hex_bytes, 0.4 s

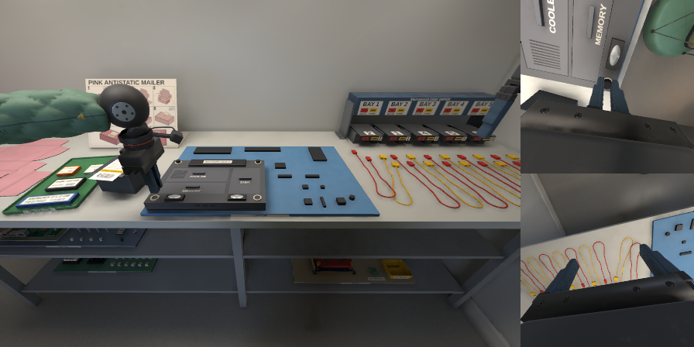R 510 152 377, 0 100 0, -100 0 0, 110. L -279 324 424, 1 100 0, 0 0 -100, 13. Head 0 33. Camera 1256, 0 56 83, 100 0 0

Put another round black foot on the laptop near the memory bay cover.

7ED7FE80A8008007FF00078881E8A88008007FFFFF800800
